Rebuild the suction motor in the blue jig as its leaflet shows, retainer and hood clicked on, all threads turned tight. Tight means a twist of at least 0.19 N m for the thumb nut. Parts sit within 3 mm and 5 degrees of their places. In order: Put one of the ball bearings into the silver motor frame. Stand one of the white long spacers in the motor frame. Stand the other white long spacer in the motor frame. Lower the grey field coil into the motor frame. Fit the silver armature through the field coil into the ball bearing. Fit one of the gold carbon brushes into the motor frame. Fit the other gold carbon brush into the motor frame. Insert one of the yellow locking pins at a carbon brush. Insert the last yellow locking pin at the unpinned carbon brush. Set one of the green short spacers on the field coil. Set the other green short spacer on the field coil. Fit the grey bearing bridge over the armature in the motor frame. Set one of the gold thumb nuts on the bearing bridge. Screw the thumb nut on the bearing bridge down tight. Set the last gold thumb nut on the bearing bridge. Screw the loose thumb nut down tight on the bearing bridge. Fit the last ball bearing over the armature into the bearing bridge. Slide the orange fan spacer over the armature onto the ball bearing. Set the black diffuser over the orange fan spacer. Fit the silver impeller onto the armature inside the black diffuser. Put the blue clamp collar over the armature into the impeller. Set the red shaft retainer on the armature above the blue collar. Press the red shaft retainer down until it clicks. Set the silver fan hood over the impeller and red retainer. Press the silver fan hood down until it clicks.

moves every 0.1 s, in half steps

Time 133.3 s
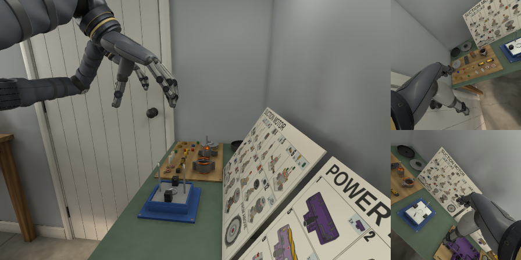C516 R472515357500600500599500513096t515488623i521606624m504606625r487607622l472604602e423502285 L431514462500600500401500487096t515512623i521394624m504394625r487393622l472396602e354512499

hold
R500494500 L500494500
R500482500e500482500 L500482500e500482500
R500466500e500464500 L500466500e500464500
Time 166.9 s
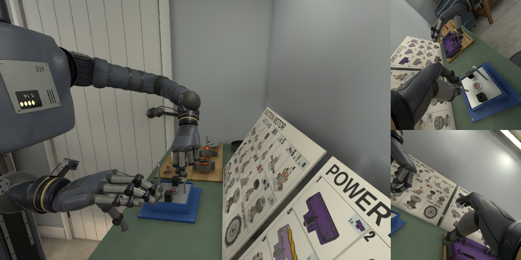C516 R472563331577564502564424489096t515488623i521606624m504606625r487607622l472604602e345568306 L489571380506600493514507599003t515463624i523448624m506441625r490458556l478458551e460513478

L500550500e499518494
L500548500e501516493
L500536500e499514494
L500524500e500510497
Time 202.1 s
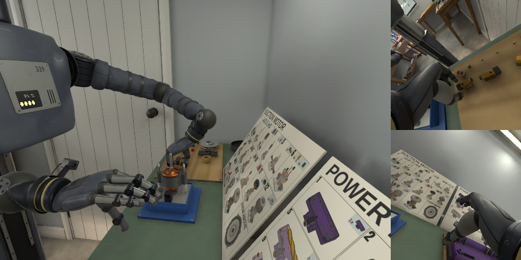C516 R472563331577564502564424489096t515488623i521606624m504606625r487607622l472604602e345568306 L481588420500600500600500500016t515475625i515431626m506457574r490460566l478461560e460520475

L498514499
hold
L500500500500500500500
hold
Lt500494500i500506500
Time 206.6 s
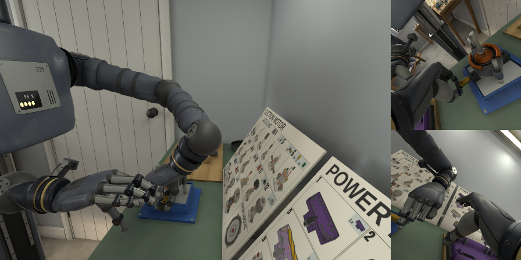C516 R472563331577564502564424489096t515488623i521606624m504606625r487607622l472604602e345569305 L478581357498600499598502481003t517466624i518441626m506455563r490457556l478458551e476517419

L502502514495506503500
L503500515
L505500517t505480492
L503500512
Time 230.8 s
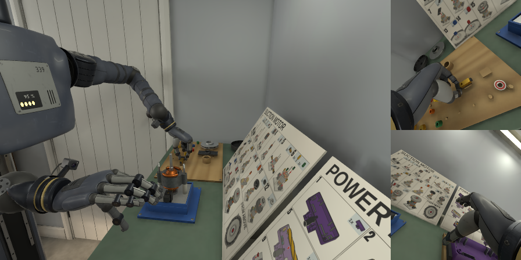C516 R472563331577564502564424489096t515488623i521606624m504606625r487607622l472604602e345569306 L485587447500600500401499513003t514467624i518442626m507456570r490460562l479461556e417502508

L499472466m500500497l501499498
L499478440497500500500t504480493m500500497r500500497l500500498e540506488
L500484419t507480493i498521491m500500497l500500498
L501488409497502500500
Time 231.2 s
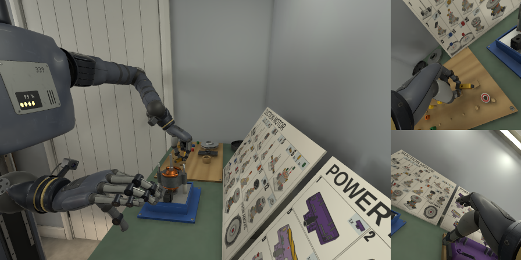C516 R472563331577564502564424489096t515488623i521606624m504606625r487607622l472604602e345569306 L485583434500600499401500513001t512466624i521442626m507456566r490460559l479460553e425503506

L499494405496500502500t509480493m500500497r500499498l500499498
L499494405494500501500
L501494409496502499500
L500494416497502500500t507479492m500499498r499499499l500499499
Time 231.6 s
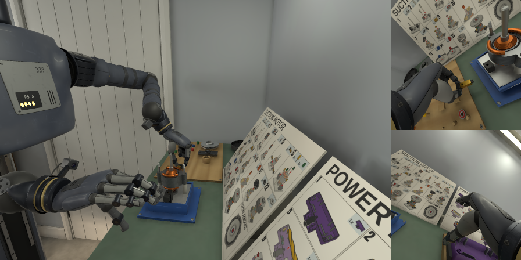C516 R472563331577564502564424489096t515488623i521606624m504606625r487607622l472604602e345569306 L485582414499600496401500514002t515467624i519442626m507456564r491459557l479459552e441509497

L501496434e558514456
L499498456
L500498477r500499499l500499500
hold
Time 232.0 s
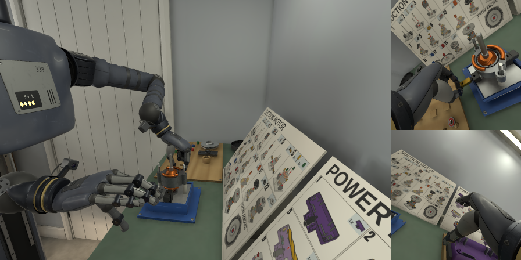C516 R472563331577564502564424489096t515488623i521606624m504606625r487607622l472604602e345568306 L485581406499600496401499514003t518467624i519442626m507455562r490458556l478458551e450512489

hold
hold
L498500499504500498500
L497500498509498495500
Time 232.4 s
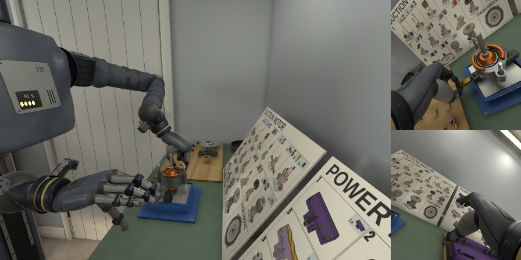C516 R472563331577564502564424489096t515488623i521606624m504606625r487607622l472604602e345568306 L484581406500600497401500513003t518467624i519442626m507455562r490458556l478458551e450512489

L498500496511498493500
L498498496508498493500
L498498493505500497500
L499500492
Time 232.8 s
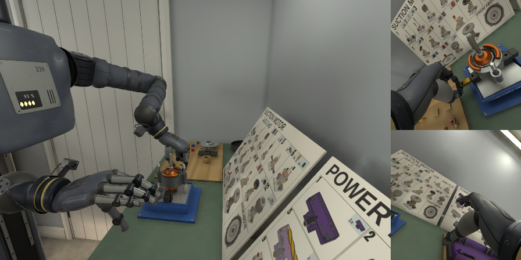C516 R472563331577564502564424489096t515488623i521606624m504606625r487607622l472604602e345568306 L484581405503600503401503513003t518467624i519442626m507455562r490458556l478458551e453514486

L499500494
L500500497
hold
hold
L498500496502498501500
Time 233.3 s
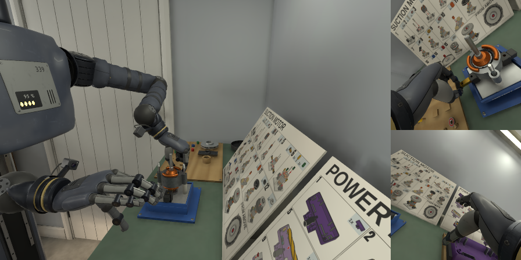C516 R472563331577564502564424489096t515488623i521606624m504606625r487607622l472604602e345568306 L484581404503600503401503513003t518467624i519442626m507455562r490458556l478458551e454514485

L499498492504498501500
L500498490504498501500t505479492r500499499
L500498490
L499500494502500501500
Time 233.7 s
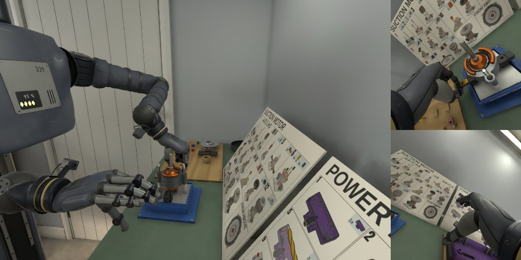C516 R472563331577564502564424489096t515488623i521606624m504606625r487607622l472604602e345568306 L484581402503600505401502512003t518467624i519442626m507455562r490457556l478458551e456515482

L500500497502500501500
hold
hold
L499500489
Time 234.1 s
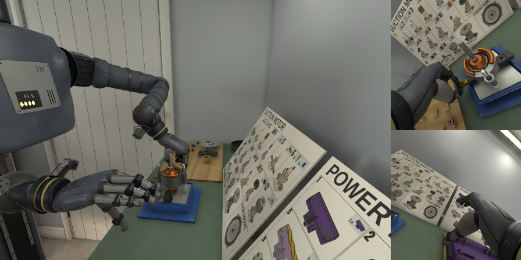C516 R472563331577564502564424489096t515488623i521606624m504606625r487607622l472604602e345568306 L484581402502600506401501512003t519467624i519442626m507455562r490457556l478458551e457515482

L496498479
L495500473
L497500475
L496500479
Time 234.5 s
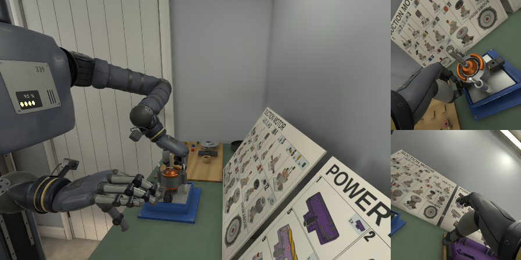C516 R472563331577564502564424489096t515488623i521606624m504606625r487607622l472604602e345568306 L483581397502600506401501512003t519467624i519442626m507455562r490457556l478458551e460517477

L497500485
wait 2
L500498497
hold
Lt503484495i500518493
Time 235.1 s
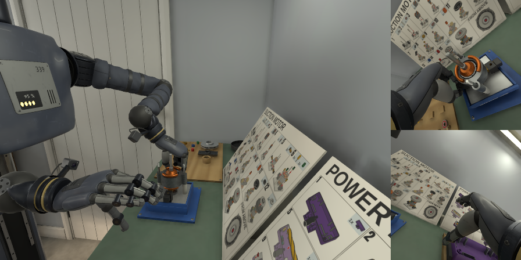C516 R472563331577564502564424489096t515488623i521606624m504606625r487607622l472604602e345568306 L483581396502600506401501511003t518467624i519442626m507455562r490457556l478458551e461517476

Lt501495499i499506498
Lt500501500i501499500
L500500497500502500500t501502500i501498500
L500496500t501503500i501497500
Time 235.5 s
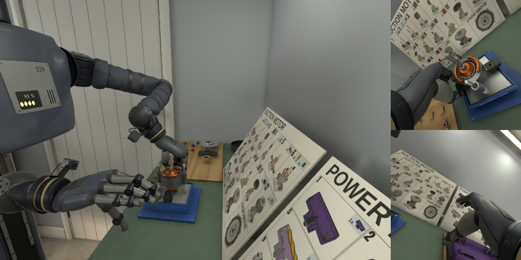C516 R472563331577564502564424489096t515488623i521606624m504606625r487607622l472604602e345568306 L483581395502600506401501513007t518469625i518439626m507455562r490457556l478458551e461517476

L500482500500500500500t501504500i501496500e504486501
L499468504500498500500t499505500i499493500m500501505r500502504l501502503e505476504
L500468526t498502500i498495500m500502507r500501504l500501503
L503478551i497497499m500501508r500502507l500501504
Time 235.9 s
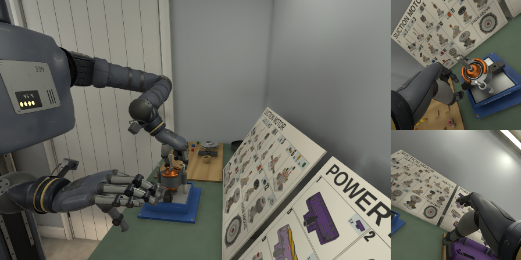C516 R472563331577564502564424489096t515488623i521606624m504606625r487607622l472604602e345568306 L483575399502600506401501512013t517473625i517433626m507457568r490459559l478459554e460513478

L503490577497500500500t498500500m499500506l500501502
L504498595m499500505r500500504l501502504
L503504602497500500500t499500500i499500500m500500502r500500502
L503506602498502503500m500500502r500500502l501501504
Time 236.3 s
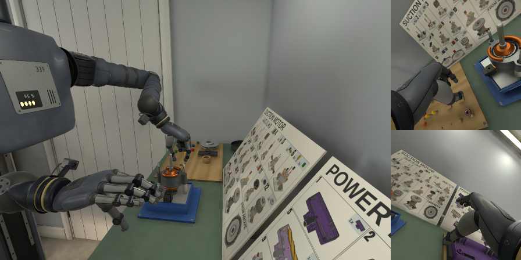C516 R472563331577564502564424489096t515488623i521606624m504606625r487607622l472604602e345568306 L484575418502600504401501512014t515473625i516433625m506457573r490459564l479461558e444508495

L503506602498502503500r500500502l500500502
L506506602497500500500
L506508602497500500500r500500501
L505508601497502500500
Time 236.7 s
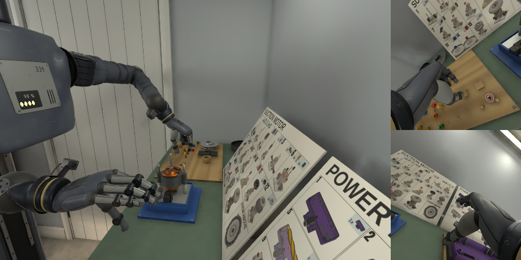C516 R472563331577564502564424489096t515488623i521606624m504606625r487607622l472604602e345568306 L485576440500600502401500513013t515473625i515433625m506457574r490459566l479461559e422502506

L504506598497502500500
L504506592497500500500
L504504572
L503502551
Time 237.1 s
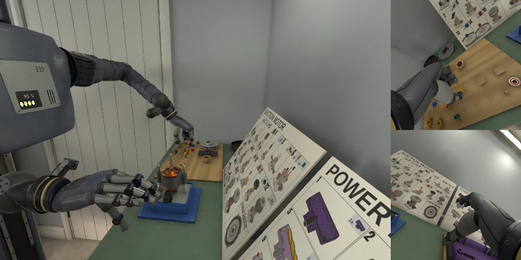C516 R472562331577564502564424489096t515488623i521606624m504606625r487607622l472604602e345568306 L486577457500600500401500513013t515473625i515433625m506457574r490459566l479461559e407497510

L501502524
hold
L500500500
hold
hold
